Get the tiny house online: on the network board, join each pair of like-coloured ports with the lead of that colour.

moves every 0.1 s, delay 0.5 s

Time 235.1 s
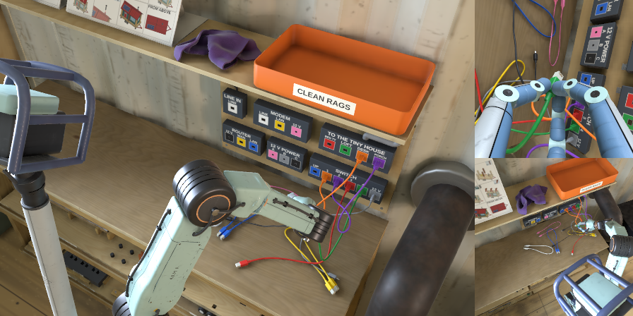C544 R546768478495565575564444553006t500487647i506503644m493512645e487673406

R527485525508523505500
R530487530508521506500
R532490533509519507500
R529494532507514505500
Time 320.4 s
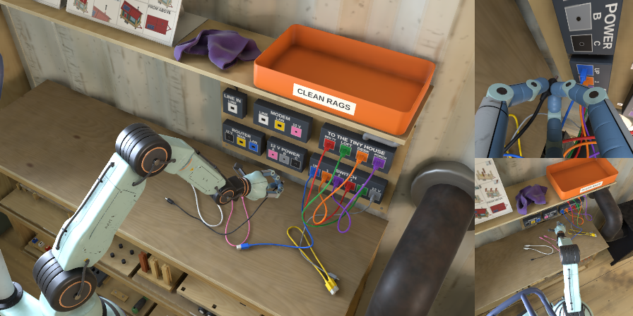C544 R537788521571546553565428475005t500484646i504502643m490507645e449692455

hold
hold
hold
hold
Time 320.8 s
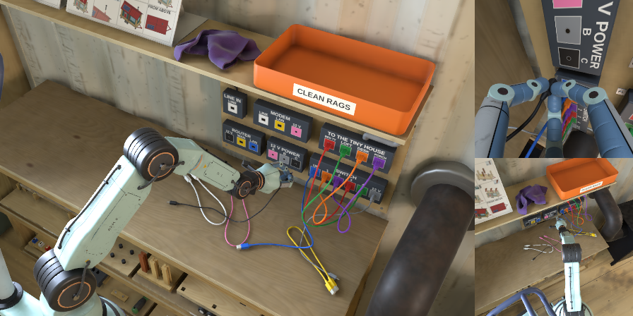C544 R545785527567546559562422490005t500484646i504502644m490507645e453695456

hold
R504499511501498499500
R506498520501497499500
R505499516501498500500
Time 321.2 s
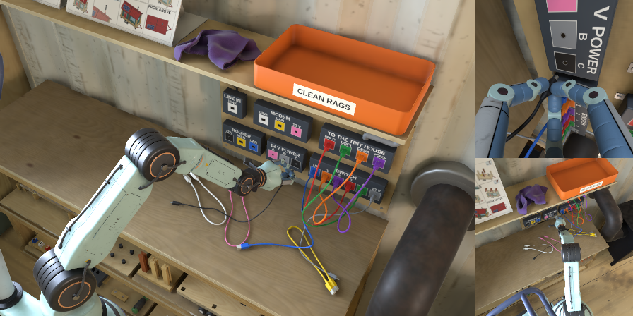C544 R546785529566546559562422490005t500484646i504502644m490507645e453696456

R503500506
R502500501
R502500500
R502501501
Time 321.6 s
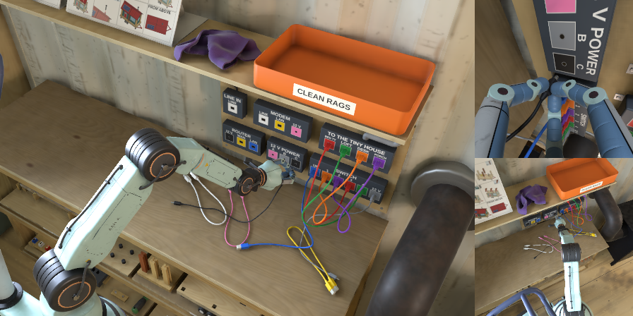C544 R546784531566545560562422490005t500484646i504502644m490507645e454697457

R502501501
R502500501
R502500501
hold
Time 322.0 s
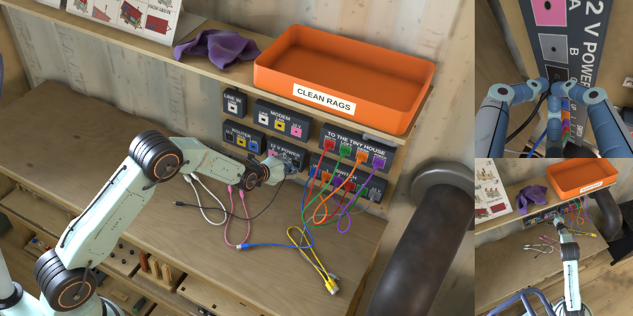C544 R548784535565544562562422490005t500484646i504502644m490507645e455699458

R501500502t500504498
Rt500505498i498499499m504495498
R501500502t500506497i497498498m505495497
R501501502t500506497i496498497m507494496
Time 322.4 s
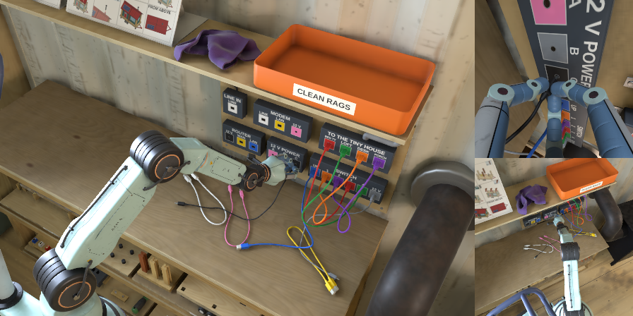C544 R549784536565544562562422490005t500484646i504502644m490507645e455700458

Rt500507497i495498497m508493495
Rt500508496i495498497m509492494
hold
hold
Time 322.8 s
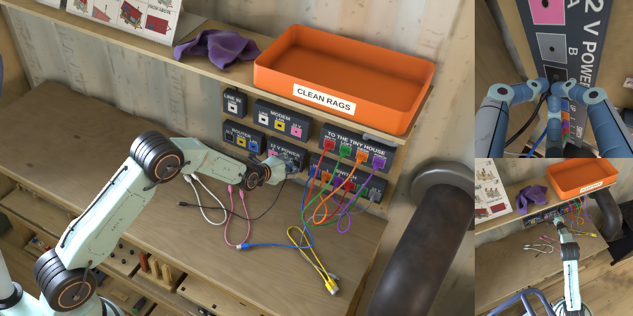C544 R549784536565544562562422490005t500485646i504502644m490507645e455700459

Rt500508496m510491493
R501500501t500510495i493496495m512490491
R501500502m513490491
hold
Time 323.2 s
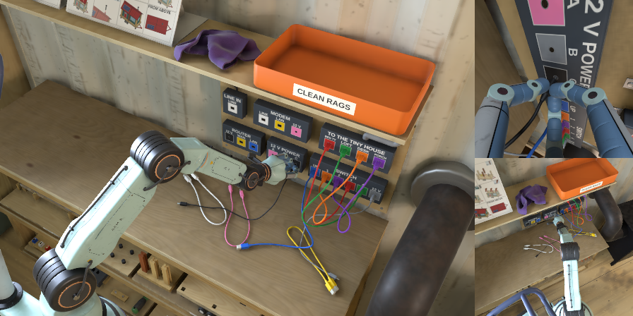C544 R549784536565544562562422490003t500485645i502501642m491507645e455700459

R501502502t500511495
R501501502
R500500503
R501500503
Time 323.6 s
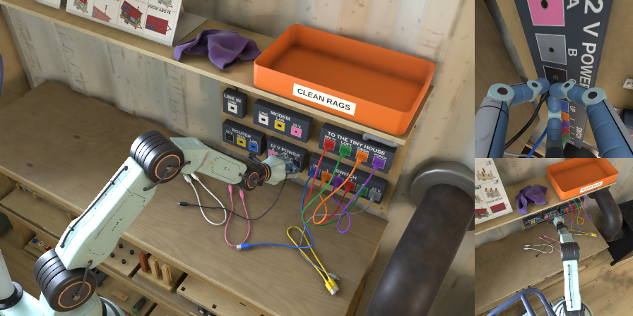C544 R549784536565544562562422490002t500485645i502501642m491506645e455700459

R502499502
hold
R503500502i494497497m512489492
R503501502
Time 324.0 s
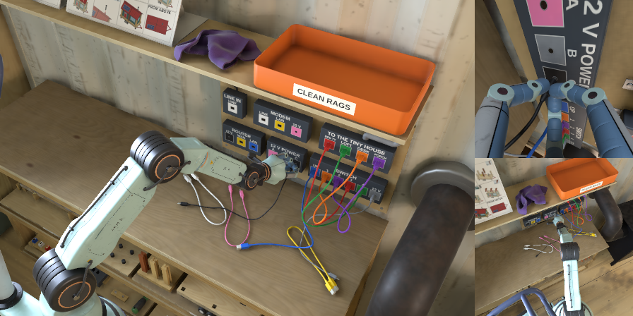C544 R549784536565544562562422490002t500486645i502501642m491507645e455700459

R503502502
hold
R502501503m513488491
hold
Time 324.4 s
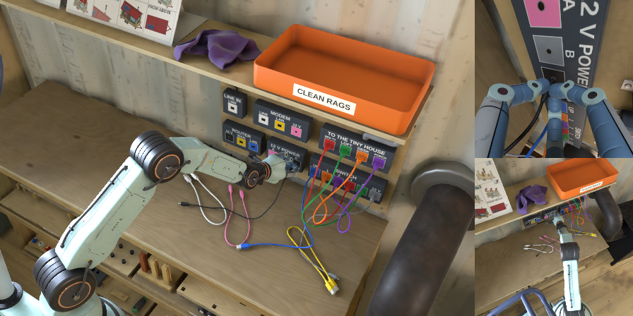C544 R549784537565544562562422491002t500486645i502501642m491507645e455700459

hold
R502501505
R503500506t500512494m514488489
R504500507
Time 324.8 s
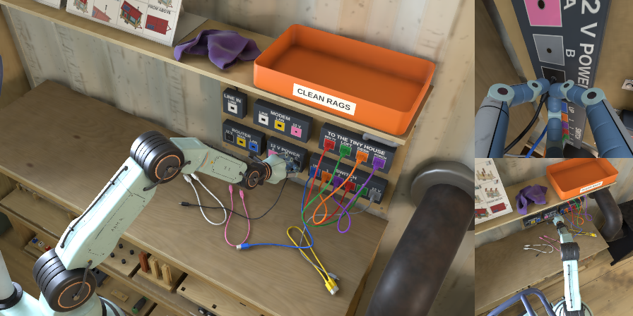C544 R549784537565544562562422491002t500486645i502500642m491507645e456700459

R504501507m514487489
Ri494498497m514488490
hold
hold
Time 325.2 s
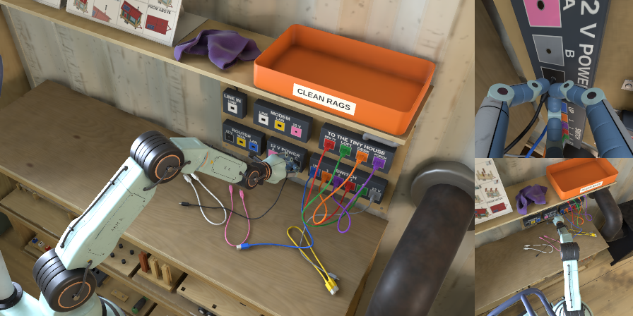C544 R549784537565544562562422491002t500486645i501500642m491506645e456700459

R502501503t500506497i498499498m507494495
R500501500t500501500i501500500m501500500
R500501499t500498500i502501500m498501500
R498500498t500496500i504502500m497501500
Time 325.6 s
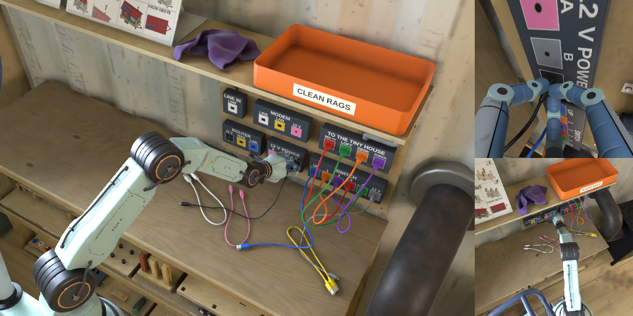C544 R550784538565544562562422491002t500485645i501500642m491505644e456701460

R493495493t500492500i513508502m493503500
R486490487t500492500i514509503m491504501
R477487481t500497501i512508504m493504502
R471488477501498501500i508505503
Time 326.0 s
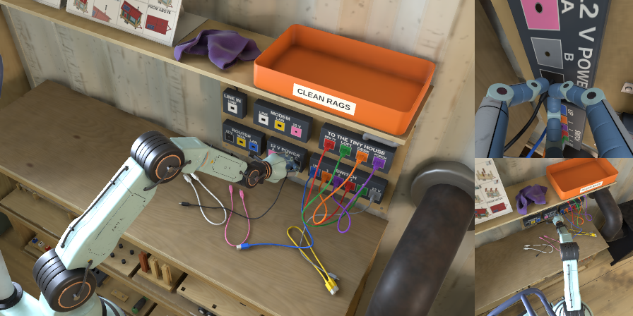C544 R549784538565544562562422491003t500485646i501500642m490506645e456701459

R466494476502492503500m499501501
R463503477504486506500
R466512483505482509500
R471518488505480512500
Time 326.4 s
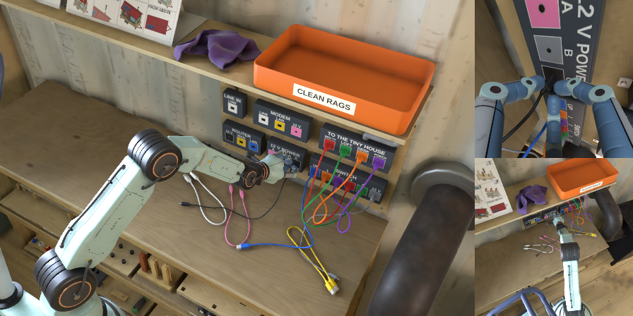C544 R546782535565544562562422490019t500477646i511506643m484509645e453697457

R476522492504479515500
R478525494503479517500
R480527497501478517500
R482528499498478517500
